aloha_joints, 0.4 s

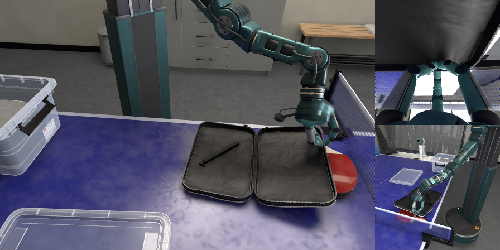R joints -14 48 38 -31 -71 -69, 693 128 70, 35 28 -89, -18 96 22, 2, tips 0 -7 153, 7 4 152, -11 6 154. Torso joints 673. Camera 894 -543 601, -60 49 -63, 63 78 0
[-0.250, 0.835, 0.669, -0.542, -1.237, -1.202, 0.01, 0.000, -0.007, 0.153, 0.007, 0.004, 0.152, -0.011, 0.006, 0.154, 0.673]

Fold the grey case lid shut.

[-0.201, 0.587, 1.249, -0.426, -1.351, -1.309, 0.00, 0.000, -0.001, 0.150, 0.002, 0.001, 0.149, -0.001, 0.000, 0.149, 0.673]
